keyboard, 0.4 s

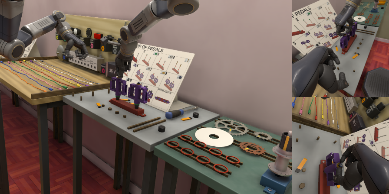R -98 260 1082, 0 100 0, -27 1 96, 7, tips 18 31 106, 18 63 108, 6 44 74, -10 40 66, -22 39 60. L -318 211 1156, 3 88 -47, -100 0 -6, 14, tips 18 -27 106, 17 -67 108, 6 -44 74, -10 -40 66, -21 -39 60. Base. Camera 390, 3 30 95, 100 -9 0

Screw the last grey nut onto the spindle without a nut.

R> r1 w2 q19
